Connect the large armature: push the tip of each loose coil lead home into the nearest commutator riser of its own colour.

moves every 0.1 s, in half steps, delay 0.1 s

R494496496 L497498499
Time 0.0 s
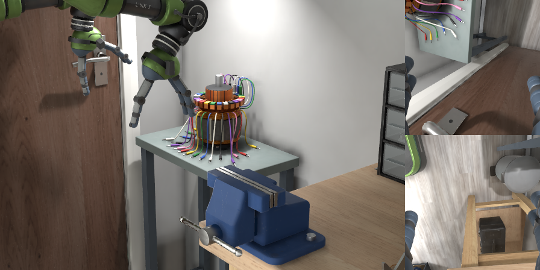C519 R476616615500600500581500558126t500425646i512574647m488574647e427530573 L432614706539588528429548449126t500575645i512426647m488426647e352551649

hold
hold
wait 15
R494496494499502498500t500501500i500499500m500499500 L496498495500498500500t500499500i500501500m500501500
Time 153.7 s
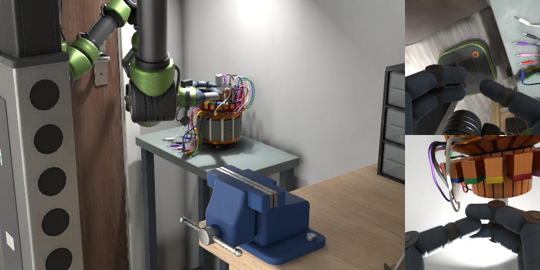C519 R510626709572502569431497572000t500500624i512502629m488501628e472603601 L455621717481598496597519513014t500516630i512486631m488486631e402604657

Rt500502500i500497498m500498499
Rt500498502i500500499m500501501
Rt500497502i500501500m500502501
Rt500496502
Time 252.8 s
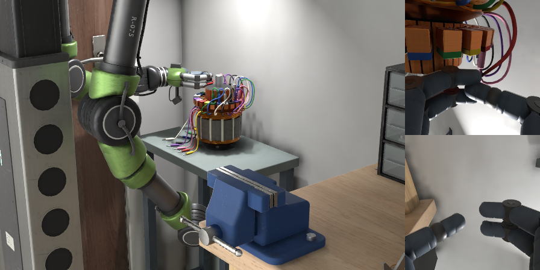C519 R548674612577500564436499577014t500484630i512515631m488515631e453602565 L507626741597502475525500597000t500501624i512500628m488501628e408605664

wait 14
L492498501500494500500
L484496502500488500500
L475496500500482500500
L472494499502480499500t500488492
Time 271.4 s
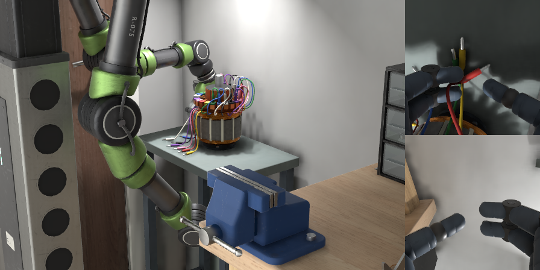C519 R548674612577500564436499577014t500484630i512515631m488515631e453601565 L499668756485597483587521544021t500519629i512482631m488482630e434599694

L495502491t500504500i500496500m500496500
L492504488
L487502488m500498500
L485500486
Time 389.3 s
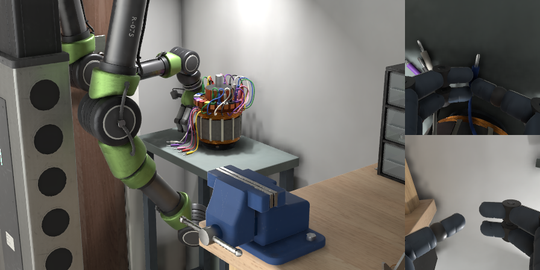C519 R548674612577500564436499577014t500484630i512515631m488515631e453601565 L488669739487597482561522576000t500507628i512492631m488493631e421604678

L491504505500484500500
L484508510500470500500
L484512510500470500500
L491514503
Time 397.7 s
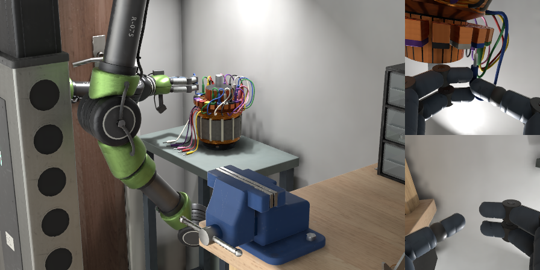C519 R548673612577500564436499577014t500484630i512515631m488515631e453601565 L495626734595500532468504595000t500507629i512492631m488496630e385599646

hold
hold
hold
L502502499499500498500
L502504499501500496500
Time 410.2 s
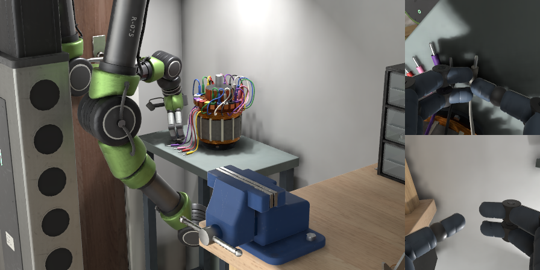C519 R548674612577500564436499577014t500484630i512515631m488515631e453601565 L481672733513594470509529595000t500507629i512491631m488494630e413605670

Lt500506501i500496500m500494501
L499500498
Li500498500
L499500498503502503500
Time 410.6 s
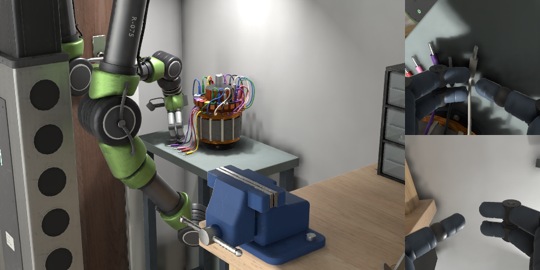C519 R548674612577500564436499577014t500484630i512515631m488515631e453601565 L481672733513594470509529595007t500512630i512489631m488488631e413605671

L500500500508504510500t500501500
L503502501510508518500
L504502501512510521500
L504502501511508519500
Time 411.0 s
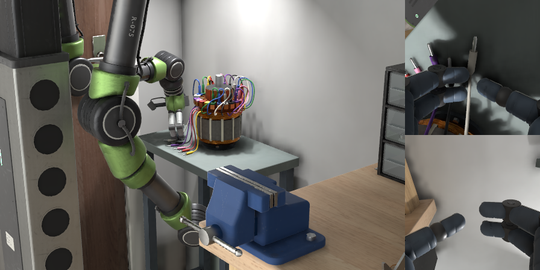C519 R548673612577500564436499577014t500484630i512515631m488515631e453601565 L481672733508596473510527596009t500513630i512488630m488488631e414605671

hold
L500500500504502505500
hold
hold
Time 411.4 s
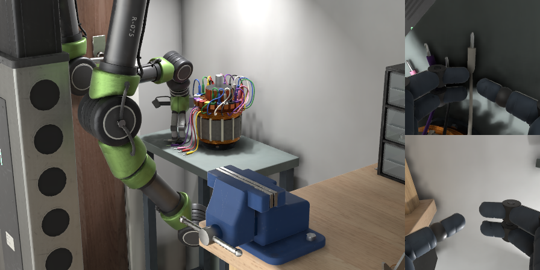C519 R548674612577500564436499577014t500484630i512515631m488515631e453601565 L481672733499597477511523597008t500513629i512488631m488488631e415605672

L495496498499496498500t500503500i500498500m500498500
L490494497499492496500t500504500
L484492497499492496500i500498500m500498500
L478494497t500501500
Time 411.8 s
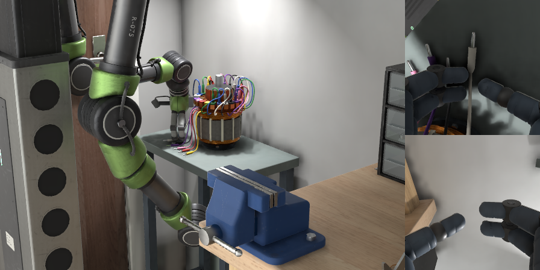C519 R548674612577500564436499577014t500484630i512515631m488515631e453602565 L481672733500597477510523597012t500515629i512487631m488487631e415605672

L476498498t500499500
L478502499
L487504500
L494506500
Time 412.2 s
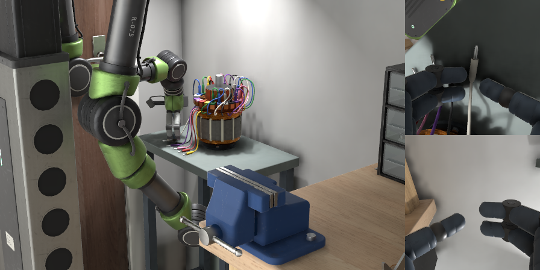C519 R548673612577500564436499577014t500484630i512515631m488515631e453602565 L477672733501597477508523597013t500516629i512486631m488486631e413605670

hold
hold
hold
L494498496500504500500t500501501
L494498494500508500500
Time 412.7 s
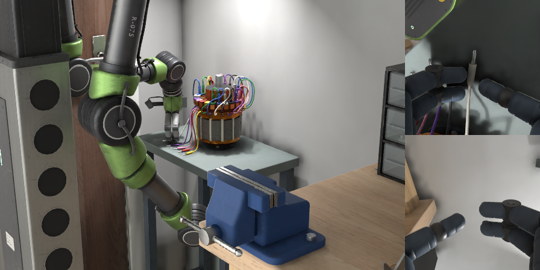C519 R548674612577500564436499577014t500484630i512515631m488515631e453601565 L477672733501597477508523597012t500515629i512486631m488486631e412605670

L494498494
L496500495
L497500497500502500500
hold
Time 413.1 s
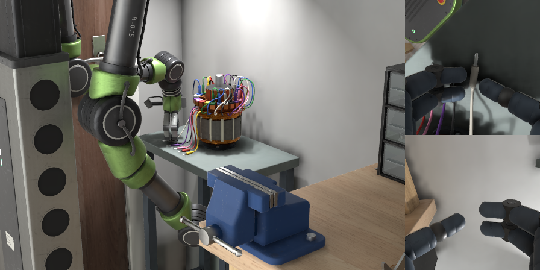C519 R548674612577500564436499577014t500484630i512515631m488515631e453602565 L476672733501597477511523597013t500515629i512486631m488486631e411605669

Lt500495500i500505500m500505500
hold
Lt500495500i500505500m500505500
L500500500t500495500i500505500m500505500
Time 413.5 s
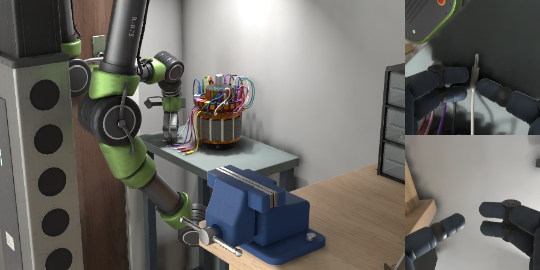C519 R548674612577500564436499577014t500484630i512515631m488515631e453602565 L476672732500597477512523597007t500512630i512489631m488489631e411605669

Lt500495500i500505500m500505500
Lt500499500i500501500m500505500
Lt500501499i500500499m500506499
Lt500501499m500507499
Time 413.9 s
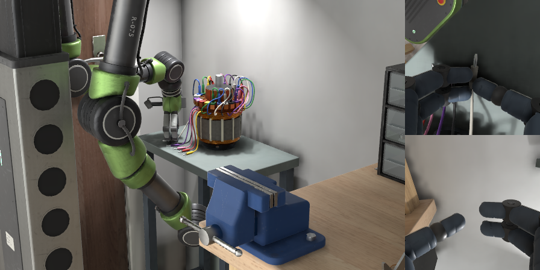C519 R548673612577500564436499577014t500484630i512515631m488515631e453601565 L476672732500597477512523597000t500509630i512491632m488493632e411605669

Lt500498499i500502499m500502498
Lt500495498i500504499m500502498
Li500504498m500502497
hold
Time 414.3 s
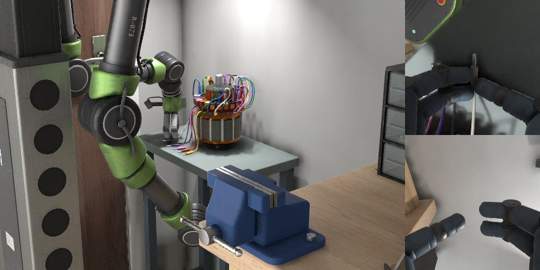C519 R548674612577500564436499577014t500484630i512515631m488515631e453602565 L476672733500597477512523597000t500510630i512491631m488495632e411605669

hold
hold
hold
Lt500496498i500504498m500504497
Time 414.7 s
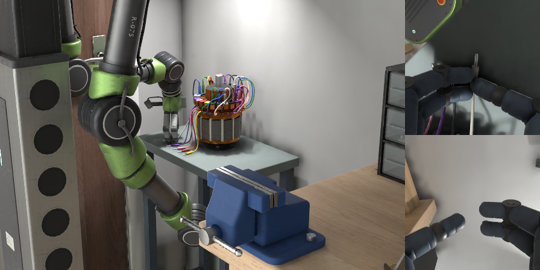C519 R548674612577500564436499577014t500484630i512515631m488515631e453601565 L476672733500597477512523597000t500508629i512492631m488494632e411605669

Lt500492495i500507496m500507495
hold
Lt500492495m500508494
Li500508496
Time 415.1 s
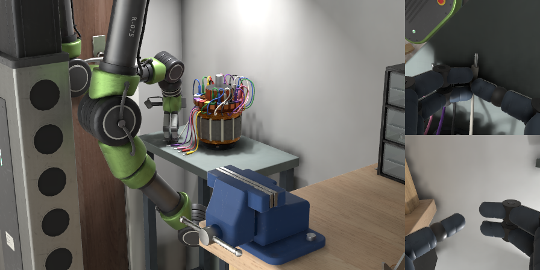C519 R548674612577500564436499577014t500484630i512515631m488515631e453602565 L476672733500597477512523597000t500507628i512492631m488494632e411605669

Lt500491495i500508495m500509494
Li500509495
hold
Lt500490494i500510494m500510493
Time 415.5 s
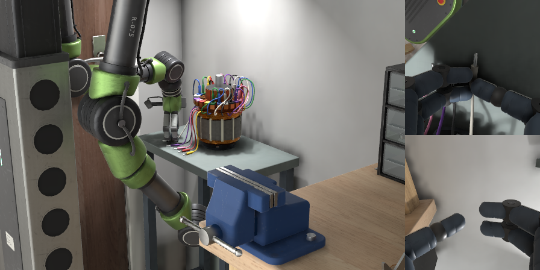C519 R548674612577500564436499577014t500484630i512515631m488515631e453601565 L476672733500597477512523597000t500507628i512491631m488494632e411605669

hold
hold
Lt500489492i500511493m500511492
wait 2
L499496498t500488492i500512493m500511492
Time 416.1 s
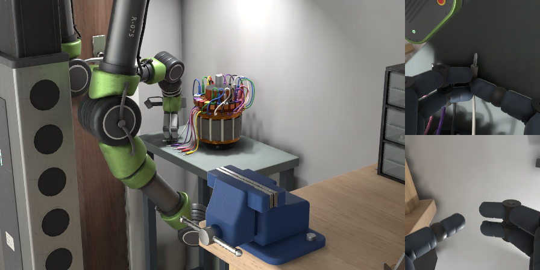C519 R548674612577500564436499577014t500484630i512515631m488515631e453602565 L476672733500597477512523597000t500507628i512491631m488494631e411605669

L499492498
L499484498
L497478499
L498480501
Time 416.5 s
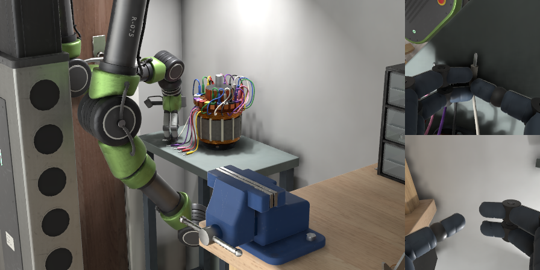C519 R548674612577500564436499577014t500484630i512515631m488515631e453602565 L476671732500597477512523597000t500507628i512491631m488494631e411605669

hold
hold
L499498498
hold
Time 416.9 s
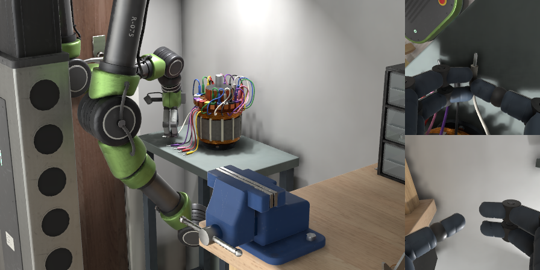C519 R548674612577500564436499577014t500484630i512515631m488515631e453602565 L476669733500597477512523597000t500507628i512491631m488494631e411605669

L501496497504500499500
L502488495520494491500
L505476490539490480500
L505468485553488471500
L502464482558488465500t500487491i500513492m500512492
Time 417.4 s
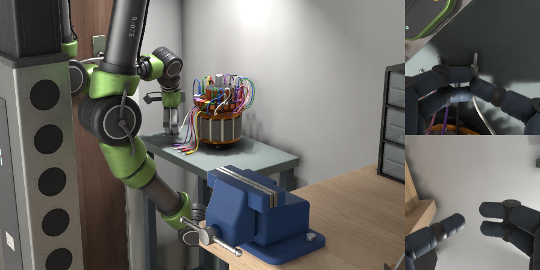C519 R548674612577500564436500577014t500484630i512515631m488515631e453602565 L476667732505599487510513599000t500507628i512491631m488494631e407605665

L498466482556492461500t500485490i500514491m500513491
L493470481552494456500t500484488i500516490m500515490
L491472482547500452500t500483487i500516489m500515489
L490468482541502447500
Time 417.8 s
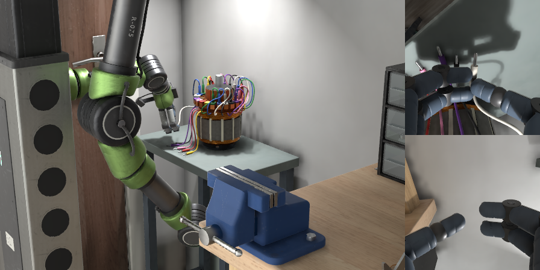C519 R548673612577500564436499577014t500484630i512515631m488515631e453602565 L477662730524596517504482598000t500507628i512491631m488495631e390602655

L494460483533506444500
L497452484525508440500
L504444486514506438500
L507440489503502435500
